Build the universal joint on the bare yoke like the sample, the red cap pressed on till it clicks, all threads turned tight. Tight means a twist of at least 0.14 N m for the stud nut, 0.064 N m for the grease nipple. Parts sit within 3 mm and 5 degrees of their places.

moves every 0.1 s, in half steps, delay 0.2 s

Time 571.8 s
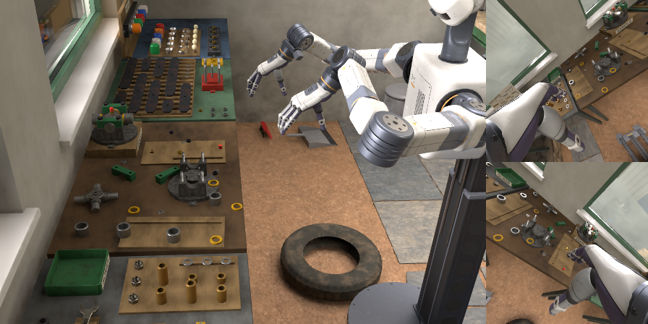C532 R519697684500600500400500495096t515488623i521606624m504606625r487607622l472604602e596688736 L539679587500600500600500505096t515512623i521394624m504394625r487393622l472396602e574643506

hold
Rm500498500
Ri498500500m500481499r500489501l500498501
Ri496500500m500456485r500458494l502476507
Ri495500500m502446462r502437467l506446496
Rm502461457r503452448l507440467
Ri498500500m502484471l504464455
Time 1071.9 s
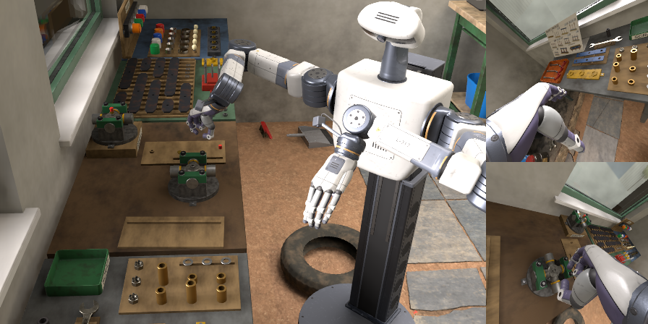C532 R464712628500600500425500566012t517528607i518566608m506544574r490540566l478539560e495667694 L544693507500600500566500575096t515512623i521394624m504394625r487393622l472396602e627656476

R500544500e500546500 L500544500e500546500
R500544500e500546500 L502544500e500546500
R500542500e500544500 L500542500e500542500
R500544500e500544500 L500544500e500542500
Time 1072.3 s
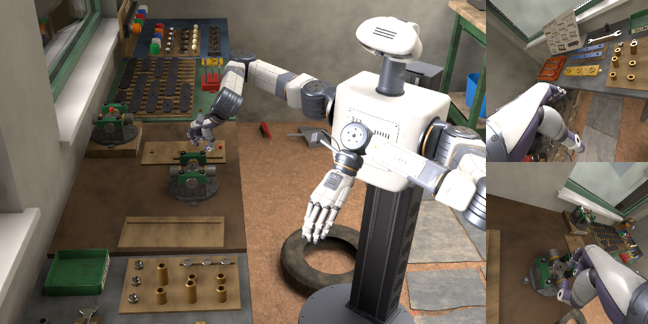C532 R464723628500600500425500566012t517528607i518566608m506544574r490540566l478539560e495677694 L544704507500600500566500575096t515512623i521394624m504394625r487393622l472396602e627667476

R500542500e500544500 L500542500e500542500
R500538500e500542500 L500540500e500542500
R500530500e500540500 L500530500e500536500
R500520500e498530500 L500518500e500524502
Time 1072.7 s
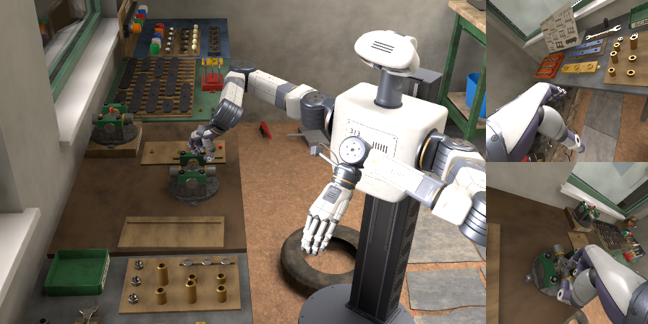C532 R464732629500600500425500566012t517528607i518566608m506544574r490540566l478539560e495687694 L544713507500600500566500575096t515512623i521394624m504394625r487393622l472396602e627676476

L500506500
R502500500
hold
hold
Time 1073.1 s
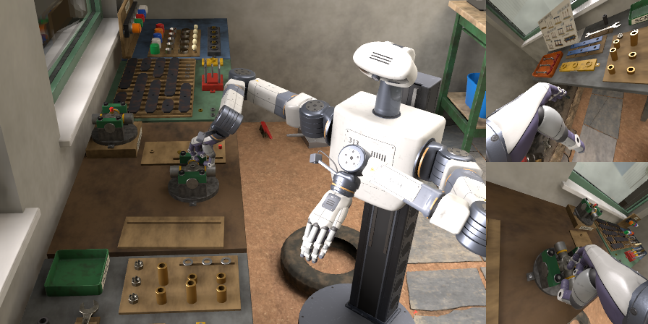C532 R464736628500600500425500566012t517528607i518566608m506544574r490540566l478539560e495693693 L544717507500600500566500575096t515512623i521394624m504394625r487393622l472396602e627681476

hold
R495502510502494498500t500499500i499501500
R488502523506486496500
R481500543510474495500
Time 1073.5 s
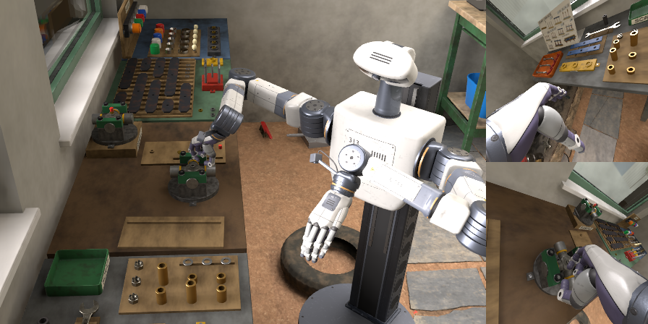C532 R464736628500600500425500566012t517528607i518566608m506544574r490540566l478539560e495693693 L544717507500600500566500575096t515512623i521394624m504394625r487393622l472396602e627681476

R473500558515464493500
R471500568519458493500
R471500570521456494500e569484545
R470500572520454496500
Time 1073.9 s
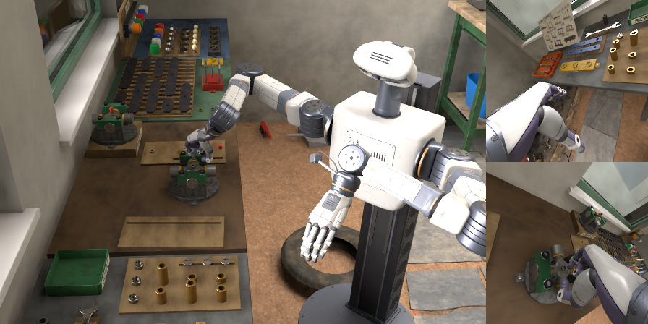C532 R460736637503600508414499551013t517527607i517567608m506544574r490540566l478539560e504690700 L544717507500600500566500575096t515512623i521394624m504394625r487393622l472396602e627681476

R468502572520454498500
R470502574522454500500
R470500572522454500500
R472500572522456502500e567484521
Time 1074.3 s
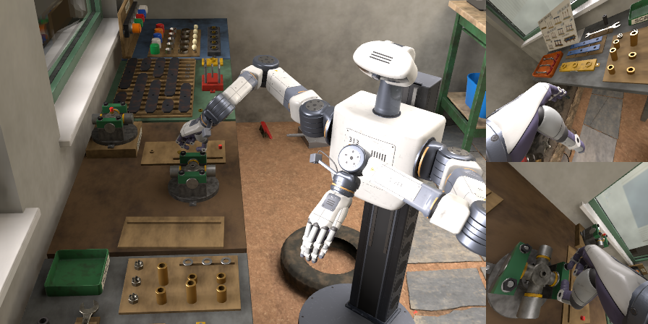C532 R453736653502597523402497520013t517527607i517567608m506544574r490540566l478539560e519686709 L544717507500600500566500575096t515512623i521394624m504394625r487393622l472396602e627681476

R472502572522456506500e571488521
R472506572519454508500e567488515
R475510568519454508500e559486511
R477524566519454510500e554492508
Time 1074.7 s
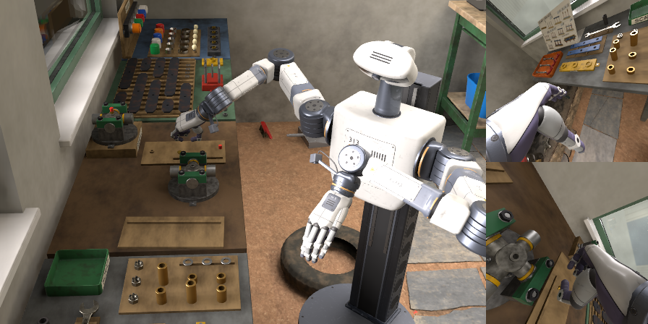C532 R447736669491592538401496487013t517527607i517567608m506544574r490540566l478539560e533682714 L544717507500600500566500575096t515512623i521394624m504394625r487393622l472396602e627681476

R479538561519454512500e546500508
R480550557517454513500
R482556555517454513500
R482560555515454515500
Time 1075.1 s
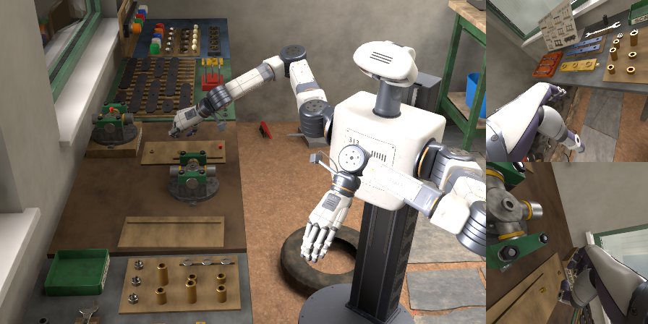C532 R441741683471585545411494454013t517527607i517567608m506544574r490540566l478539560e544680716 L544717507500600500566500575096t515512623i521394624m504394625r487393622l472396602e627681476

R484560553513456517500
R487556543511464515500
R490548531507472511500
R493536517504484506500
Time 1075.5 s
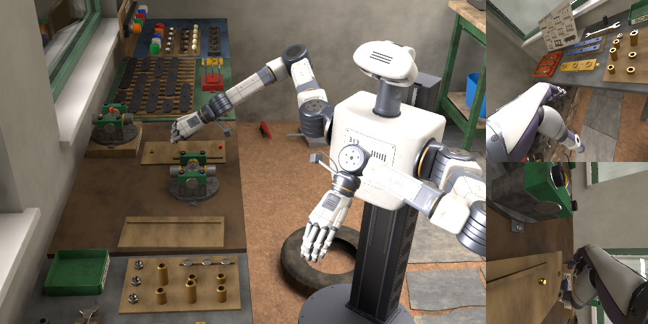C532 R436753695448575541432493427013t517527607i517567608m506544574r490540566l478539560e546680716 L544717507500600500566500575096t515512623i521394624m504394625r487393622l472396602e627681476

R498522506502494502500
R498510500500498500500
hold
hold
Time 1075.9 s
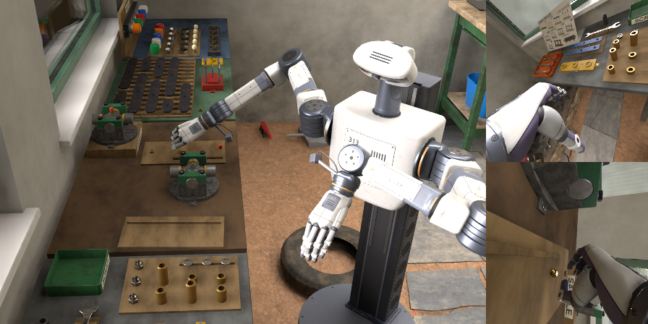C532 R435761700439571536443493418013t517527607i517567608m506544574r490540566l478539560e544684716 L544717507500600500566500575096t515512623i521394624m504394625r487393622l472396602e627681476

hold
hold
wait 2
R502512500
R502522500500500502500
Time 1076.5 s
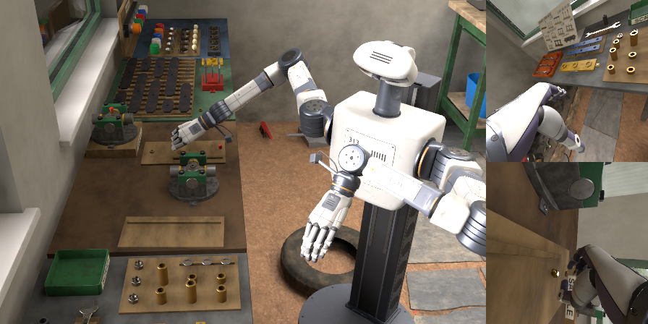C532 R435761699439571535443492418013t517527607i517567608m506544574r490540566l478539560e544684716 L544717507500600500566500575096t515512623i521394624m504394625r487393622l472396602e627681476

R500528502
R500526502
R502520500
R500512498
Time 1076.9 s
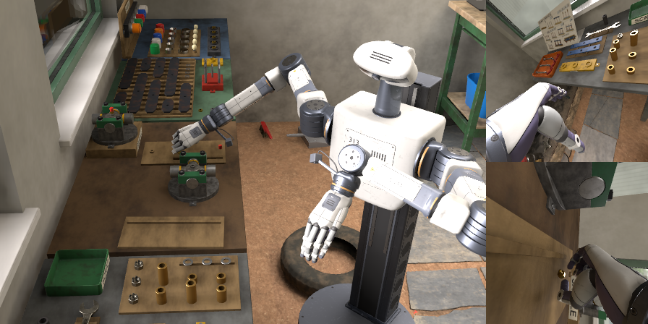C532 R435766700439571535444492418013t517527607i517567608m506544574r490540566l478539560e545689717 L544717507500600500566500575096t515512623i521394624m504394625r487393622l472396602e627681476

R500506500
hold
R500502500
Ri500499500
Rt501505500i501495500
hold
Ri501495500
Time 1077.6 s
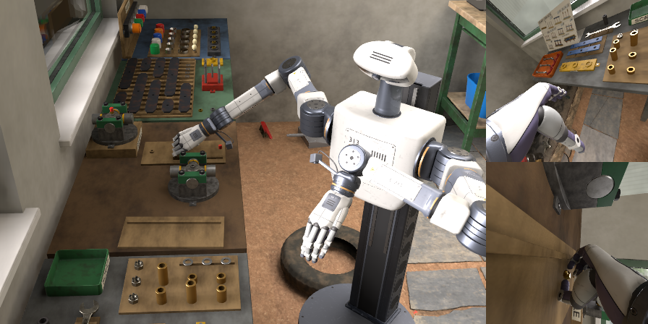C532 R435768700439571535444492418013t517527606i517567608m506544574r490540566l478539560e545692717 L544717507500600500566500575096t515512623i521394624m504394625r487393622l472396602e627681476

Ri500495500
Ri500495500
Ri500499500
Rt501500499i501498498
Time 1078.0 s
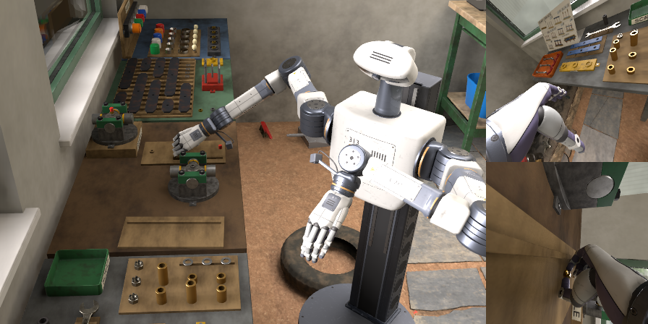C532 R435768700439571535443492418006t517532606i518561608m506544574r490540566l478539560e545692717 L544717507500600500566500575096t515512623i521394624m504394625r487393622l472396602e627681476

Rt501504498i501495497m500500497r500500497l501500498
hold
Rt500501499i500498499m500500497r500500497l501500497
Rm500500497r500500497
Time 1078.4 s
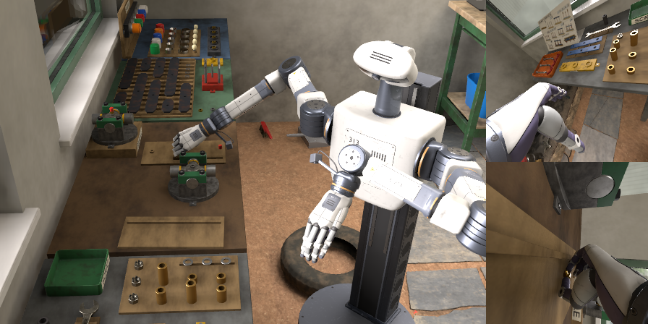C532 R435768700439571535444492418005t517532606i518559608m507544572r490540564l479539558e545692717 L544717507500600500566500575096t515512623i521394624m504394625r487393622l472396602e627681476

Rm500500497r500500497l500500497
Rm500500497r500500497
hold
Rm500500497r500501498l500501499
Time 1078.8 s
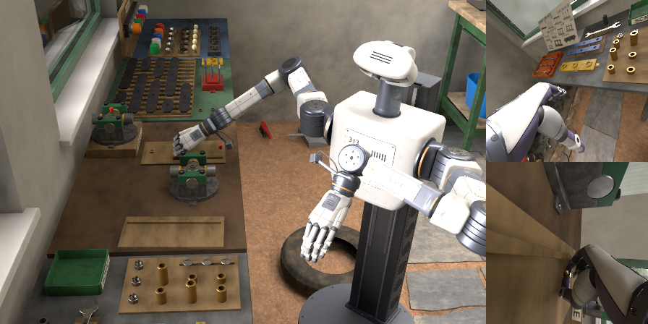C532 R435768700439571535444492418005t517532605i518559608m507544568r490540561l479539555e545692717 L544717507500600500566500575096t515512623i521394624m504394625r487393622l472396602e627681476

hold
R498500502
Rr499501499l500501499
Rt500502500i500496499
